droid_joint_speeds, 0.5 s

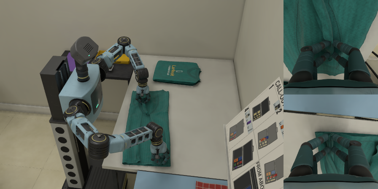R joints 104 53 -114 103 -93 69 46, 514 -240 27, 18 0 -98, -98 -8 -18, 5, tips 19 -11 130, 19 10 129, -19 9 129, -19 -8 129. L joints 112 72 -119 136 -92 79 -112, 344 236 31, 1 0 -100, -100 -9 -1, 1, tips 19 9 129, 19 -8 129, -19 -8 129, -19 9 129. Torso joints 593. Base. Camera 597 -1275 1270, -14 78 -61, 99 15 -3

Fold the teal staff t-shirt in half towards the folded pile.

[-0.01, -0.05, 0.02, -0.09, 0.11, 0.07, -0.07, 0.74, 0.000, -0.022, 0.001, 0.000, 0.024, 0.003, 0.000, 0.023, 0.003, 0.000, -0.025, 0.004, 0.01, 0.00, 0.01, 0.01, 0.01, 0.01, 0.00, 0.75, 0.000, 0.021, 0.002, 0.000, -0.023, 0.003, 0.000, -0.024, 0.003, 0.000, 0.023, 0.002, 0.000, 0.000, 0.000, 0.000]
